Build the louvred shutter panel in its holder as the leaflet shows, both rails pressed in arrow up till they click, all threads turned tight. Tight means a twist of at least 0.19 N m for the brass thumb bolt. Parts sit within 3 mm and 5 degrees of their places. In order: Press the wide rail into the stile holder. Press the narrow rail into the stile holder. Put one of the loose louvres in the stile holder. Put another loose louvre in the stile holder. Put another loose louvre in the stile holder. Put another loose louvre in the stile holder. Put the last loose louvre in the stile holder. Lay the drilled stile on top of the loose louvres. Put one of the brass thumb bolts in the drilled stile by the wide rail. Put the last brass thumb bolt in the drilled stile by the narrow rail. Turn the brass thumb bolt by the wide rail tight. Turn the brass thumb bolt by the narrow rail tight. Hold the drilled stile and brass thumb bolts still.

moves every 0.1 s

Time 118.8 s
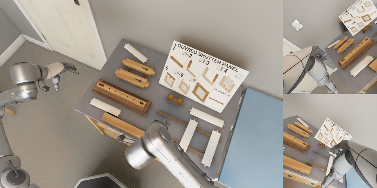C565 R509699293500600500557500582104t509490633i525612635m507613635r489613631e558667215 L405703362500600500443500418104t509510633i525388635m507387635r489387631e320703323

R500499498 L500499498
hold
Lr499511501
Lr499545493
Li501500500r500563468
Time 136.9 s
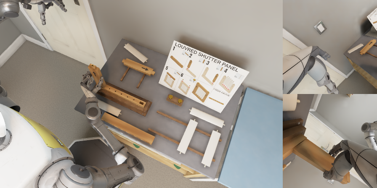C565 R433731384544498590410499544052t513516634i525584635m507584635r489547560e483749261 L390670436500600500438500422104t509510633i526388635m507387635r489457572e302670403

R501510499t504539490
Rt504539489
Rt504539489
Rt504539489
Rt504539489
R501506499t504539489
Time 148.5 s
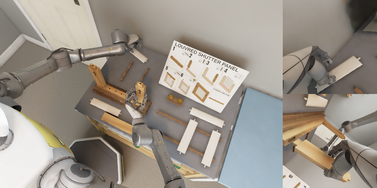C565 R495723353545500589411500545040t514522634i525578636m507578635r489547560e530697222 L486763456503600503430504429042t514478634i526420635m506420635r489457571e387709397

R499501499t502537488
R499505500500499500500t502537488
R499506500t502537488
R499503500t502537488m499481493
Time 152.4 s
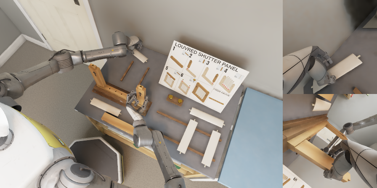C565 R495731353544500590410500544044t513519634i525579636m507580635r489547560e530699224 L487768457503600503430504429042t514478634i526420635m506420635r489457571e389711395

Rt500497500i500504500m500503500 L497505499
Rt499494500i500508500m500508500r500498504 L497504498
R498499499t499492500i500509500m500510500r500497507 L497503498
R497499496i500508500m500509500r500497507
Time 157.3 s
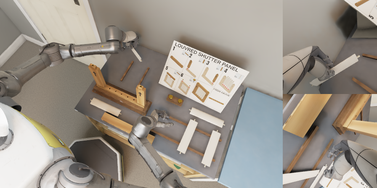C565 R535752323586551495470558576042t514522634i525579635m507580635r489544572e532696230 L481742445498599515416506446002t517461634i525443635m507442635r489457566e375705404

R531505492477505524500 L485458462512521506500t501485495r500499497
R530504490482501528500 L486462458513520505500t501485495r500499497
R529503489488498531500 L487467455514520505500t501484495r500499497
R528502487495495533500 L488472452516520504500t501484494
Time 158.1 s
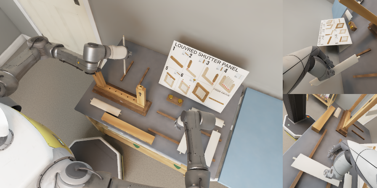C565 R555758313526595485421530553042t514521634i525579635m507580635r489544572e538677231 L473718409509581557400510503002t517461634i525443636m507442635r489454560e362700409

R513503488510493519500 L496499444521516497500t500485495e506512493
R508503491507495512500 L497504445521515496500t500484495i498508497e510518489
R504502493504498506500 L499510445522514495500t500484495e513523486
R501501496501499503500 L500515446523512494500t500484495e515526483
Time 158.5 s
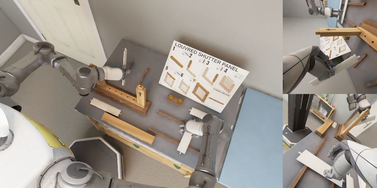C565 R559760308501600500412500547042t514521634i525579635m507580635r489544572e537681232 L473718383531555578406509532002t517461634i525443636m507443635r489454560e366707405

R500499499 L500517447523512494500t500485494
L500521449523512493500t500485494
L498523453523511492500t500485494
L494521463521509493500t500485495e504517486
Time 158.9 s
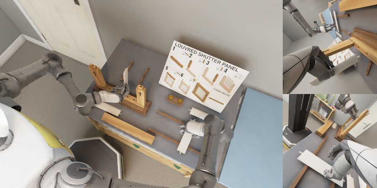C565 R560760308500600500412499547042t514521634i525579635m507580635r489544572e537681232 L474724364547526584412506548002t517461634i525443636m507443635r489454560e370719396

L492517474518507494500t500485495e500509493
L491511486513505495500t500485495e496504498
L491505495508503497500t499485495
Lt499484495
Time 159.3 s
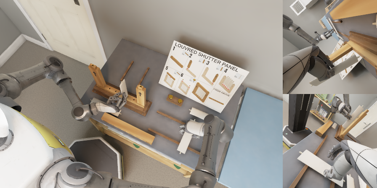C565 R560760308500600500412500547042t514521634i525579635m507580635r489544572e537681232 L471729354557500582418501557002t517461634i525443636m507443635r489454560e369722394

L498500500t499484495
Lt499484495
Lt499485495
Lt503485495r500502501
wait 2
Lr500502501
hold
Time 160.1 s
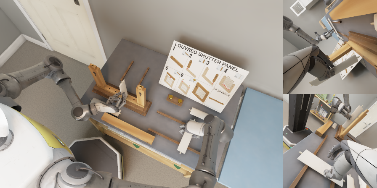C565 R560760308500600500412500547042t514521634i525579635m507580635r489544572e537681232 L470729354557500582418500557002t517461634i525443636m507443635r489457562e369722394

Lr500502501
hold
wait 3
L502501506498499500500
L505503512497497500500
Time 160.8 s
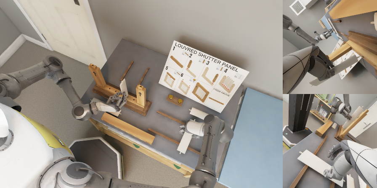C565 R560760308500600500412500547042t514521634i525579635m507580635r489544572e537681232 L471730356556502583417501556002t517461634i525443636m507443635r489458562e369722394

L504504512
L503504509
L501502505
L499500502
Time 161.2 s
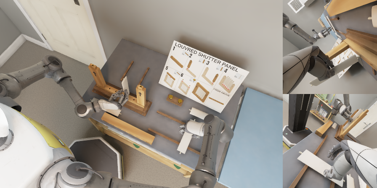C565 R560760308500600500412500547042t514521634i525579635m507580635r489544572e537681232 L473732359554502584416502554002t517461634i525443636m507443635r489458562e368721395

hold
L499499500
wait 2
L499500499
L499502498
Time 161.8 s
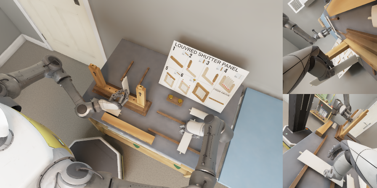C565 R560760308500600500412500547042t514521634i525579635m507580635r489544572e537681232 L473732359555502584416502554002t517461634i525443636m507443635r489458562e368721395

L499503498
L499504499
L498505500e501499501
L498505500
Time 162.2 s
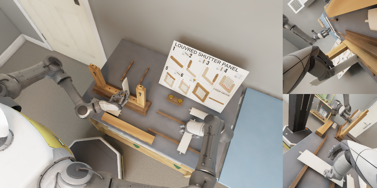C565 R560760308500600500412500547042t514521634i525579635m507580635r489544572e537681232 L473734359555502584416502554002t517461634i525443636m507443635r489458562e368722394

L499504501
L499503500499500500500
L498501500
hold
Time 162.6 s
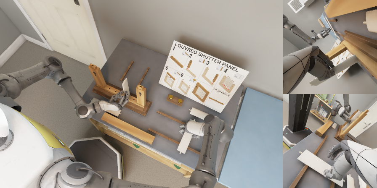C565 R560760308500600500412500547042t514521634i525579635m507580635r489544572e537681232 L473735359554503584416502554002t517461634i525443636m507443635r489458562e368722394

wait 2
Lt499506500i499496501m500496500r500501501
Lt499505499
hold
Lt499505499i500497500m500496500
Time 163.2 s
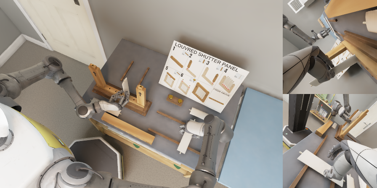C565 R560760308500600500412500547042t514521634i525579635m507580635r489544572e537681232 L473736359554503584416502554010t516466633i524440637m507439634r489459563e368722394

Lt500502501i501497501m500497501
Li501497500
Lt500499501i501497500
Li500497500m499500500
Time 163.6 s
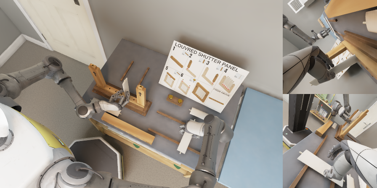C565 R560760308500600500412500547042t514521634i525579635m507580635r489544572e537681232 L473736359554503584416502554015t516468634i525437637m507436635r489459563e368722394

Li500497500
Li500498500
hold
Li500500499
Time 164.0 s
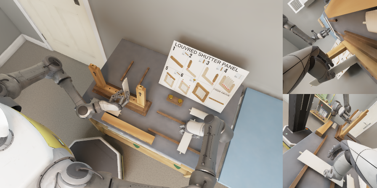C565 R560760308500600500412500547042t514521634i525579635m507580635r489544572e537681232 L473736359554503584416502554016t516467634i525434637m506436635r489459563e368722394

Li500501499
R498501500 L497499496i500502499
R497507500500501499500 L493499490
R497510500 L489499483
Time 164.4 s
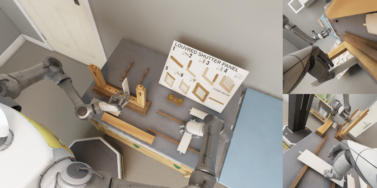C565 R559762308500600500412500548042t514521634i525579635m507580635r489544572e537682232 L472736357554503584416502554015t516467634i525435636m506436635r489459563e368723393

R498510500 L487499477e503511489
R499508500 L489499480e503509491
R500506499 L494499491e502504496
R500505499 L497499498
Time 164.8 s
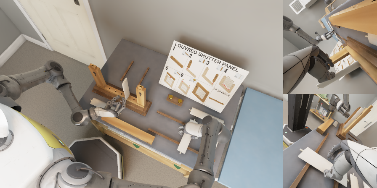C565 R560766308500600500412500548042t514521634i525579635m507580635r489544572e536684233 L468735350555503584416502554015t516467634i525436636m506436635r489459563e368727389

R500504499
hold
R499500499
Rt500500501
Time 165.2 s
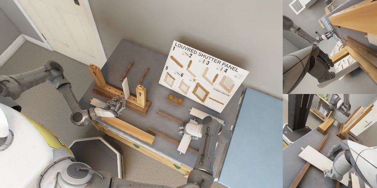C565 R560767308500600500412500548042t514522634i525579635m507580635r489544572e536685234 L468735350554503584416502554015t516467634i525436636m506436635r489459563e368727389

hold
hold
Ri500493501m500492501
Ri501487498m500487497
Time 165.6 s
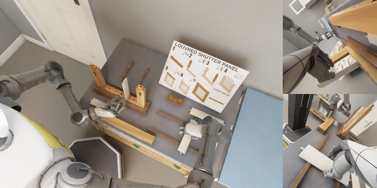C565 R560767308501600500412500548042t514521634i525579635m507580635r489544572e536685234 L468735350554503584416502554015t516467634i525436636m506436635r489459563e368727389

Ri500487497m500487496
Ri499486496m499487494
Ri498489497m499487494
Ri499490498m499488494
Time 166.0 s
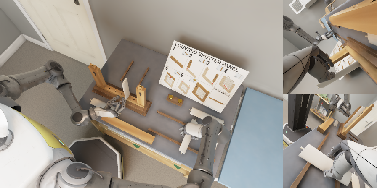C565 R560767308501600500412501548024t514520635i525560632m506561630r489544572e536685234 L468735350554503584416502554015t516467634i525436636m506436635r489459563e368727389

Ri498490497m500489495
Ri498490496m500490496
Rm500491498
Rm499495499
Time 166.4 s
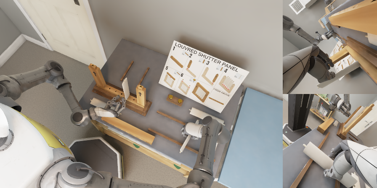C565 R560768308500600500412500548011t514521635i522548628m506548624r489544572e536685234 L468735350554503584416502554015t516467634i525436636m506436635r489459563e368727389

Ri500498500m500499501
Ri500499500m500501501
R499498500m500502501
R500492500
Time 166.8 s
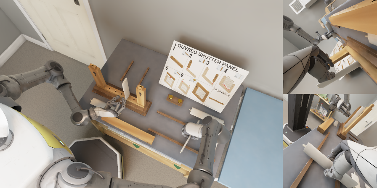C565 R560768308500600500412500548010t514521635i522547627m506547625r489544572e536685234 L468735350554503584416502554015t516467634i525436636m506436635r489459563e368727389

R501486499
R501483498
R500484499
R500489499
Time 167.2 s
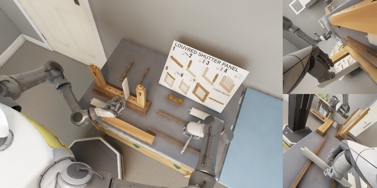C565 R561761307501600500412500548010t514521635i522547627m505548626r489544572e537682232 L468735350554503584416502554015t516467634i525436636m506436635r489459563e368727389

hold
hold
hold
Rt502512500i503515508m501512510 L497495493
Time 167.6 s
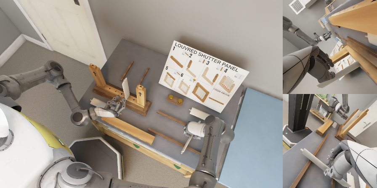C565 R561761307500600500412500548010t514521635i522547627m505548626r489544572e537682232 L468735350554503584416502554015t516467634i525436636m506436635r489459563e368727389

Rt502513500i503513508m501510510 L496489487499500500500
Rt502512500 L500480487495503503500
Rt501509499i501499501m501498501 L505472491489505506500e512488508
Rt501508500i500496500 L509466497481507510500e515478515
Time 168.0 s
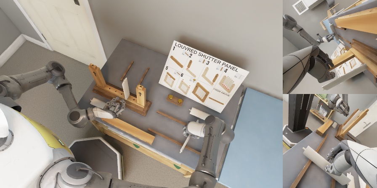C565 R561761307500600500412500548008t516534635i525560635m506558636r489544572e537682232 L468730346557509582418502557015t516467634i525436636m506436635r489459563e372726389

R499498500t501504500i500495500 L512462501476508514500e517470520
R498497500t501505498i499499499r500500499 L513460504474506516500e520464522
R498495501t501512496i499496498m499495497r500500497 L512460507474503516500e523458522
R496490504501500499500t502518494i498494497m499492496 L511459510475499516500
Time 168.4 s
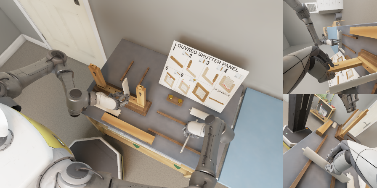C565 R561760307500600500412500548004t516537634i525558635m507557636r489544571e537681232 L475713347556553564422507562015t516467634i525436636m506436635r489459563e381711398

R493485508503500497500t502517494i498493497m499492495r500500497 L509458514475495517500
R486480512508501493500t502517494i498492497m499491496r500500497 L506457517476490516500
R478476514513502488500t501517494r500500497 L503457519478486514500
R468474515517504483500t501517494r500500497 L499459520480482511500
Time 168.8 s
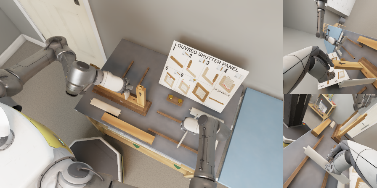C565 R556752313511599511413505549002t517539634i525558635m506556635r489544567e536676224 L478696353532584545413508548015t516467634i525436636m506436635r489459563e390692404

R462475516520505481500t501517495r500501497 L494462522482479509500
R461478514520505482500t501517495r500501497 L491468522485478505500
R463482512519505485500t501517494r500501497 L490474521489479502500
R463485511518504486500t501517494r500501497 L489477521490480501500e495482507
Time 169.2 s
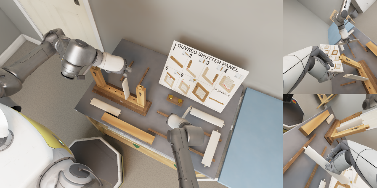C565 R542743320539586534420513559002t517539635i525558635m506556636r489545563e532668208 L474682362513595530402508516015t516467634i525436636m506436635r489459563e392683406

R461486511518503487500t501517494e487526477 L487479521491480499500e484472513
R459486511518503487500t501517494r500501498e482550478 L484479521492480497500e477466516
R456486510520503486500t501517494r500501499e472574479 L478478522491478495500e472469515
R451485510523503484500t501517494 L473476526490476493500e465472514
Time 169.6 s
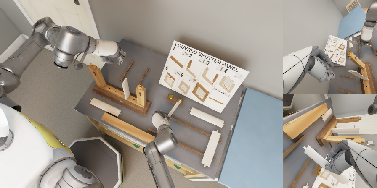C565 R526736326555565551425512565002t517539634i525558635m506556636r489546560e524686199 L467673371509598519402512483015t516467634i525436636m506436635r489459563e383670412

R449485509524501484500t501517494 L468476530490475492500e458476513
R447485508524499485500t500517494e466554495 L463478531491476491500e450477511
R446486508523496487500t500517494e436573497 L459480532493481491500e445484508
R443489509521492489500t500517494 L456482533496487494500
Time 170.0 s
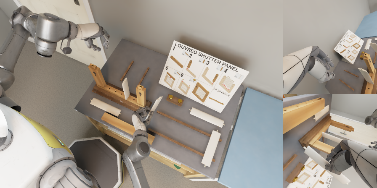C565 R507729330565536567427506568002t517539634i525558635m506556636r489546560e502720195 L455665383516598510414519452015t516467634i525436636m506436635r489459563e361660417

R444488509519491490500t500517494 L452483533498493497500
R442489511516488491500t500517494 L451485533499497499500
R443493513512485493500t500517494 L450490533
R445495517509483495500t500517494 L450492532
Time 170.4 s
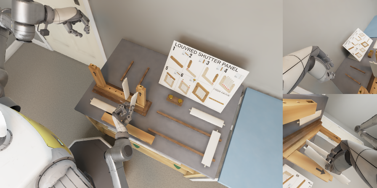C565 R479723336554506584416500554002t517539634i525558635m506556636r489546560e484736197 L432658399520598509420521444015t516467634i525436636m506436635r489459563e333659416

R450501525506483497500t500517494 L449494531
R457508535503483499500t500517494 L448497530e434502474
R471513539500487500500t500517494 L447502529e439504469
R488515537t500517494 L448506529e445509468
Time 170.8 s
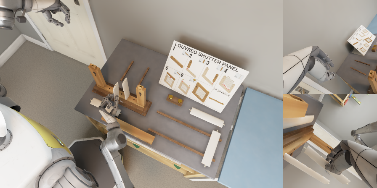C565 R460725350534499594406500534002t517539634i525558635m506556636r489546560e490741214 L409657413520598509420521444015t516467634i525436636m506436635r489459563e303660404

R497513529t499517494 L454508525
R500509519500499500500t499517494 L463511519
R502505509t499517494 L475512512
Rt499517494 L487510507
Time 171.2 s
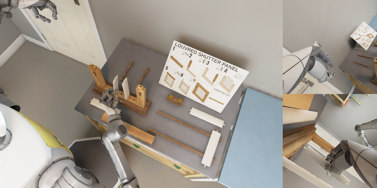C565 R459729360533499594406500533002t517539634i525558635m506556636r489546560e490744223 L392661422520598509420522444015t516467634i525436636m506436635r489459563e290668394

Rt499517494 L494506503
Rt499517494 L498502500
Rt499517494
Rt499517494
Rt499517494
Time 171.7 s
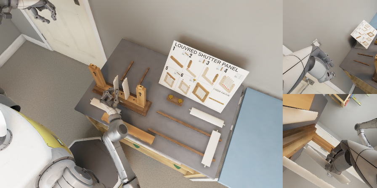C565 R459729360533500595405500533002t517539634i525558635m506556636r489546560e491743224 L391663424520598509420521444015t516467634i525436636m506436635r489459563e289670394

Rt499517494
Rt499517494
R502500498t498517494 L502499497
Rt498517494
R501500498t498517494
Rt498517494
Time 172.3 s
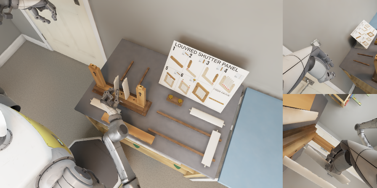C565 R460729360533500595405500533002t517539634i525558635m506556636r489546560e491743223 L391663423519598509420521444015t516467634i525436636m506436635r489459563e289670394

Rt498517494
Rr500498501
hold
hold
Rr500498501
hold
Rr500498501
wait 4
R504503504499501494500
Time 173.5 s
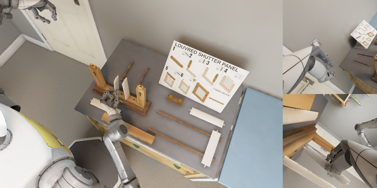C565 R460729360533500595405500533002t517539634i525558635m506556636r489542562e491743223 L391663423520598509420521444015t516467634i525436636m506436635r489459563e289670394

R507507510499501489500
R507507511499501492500
R505504508
R502501503
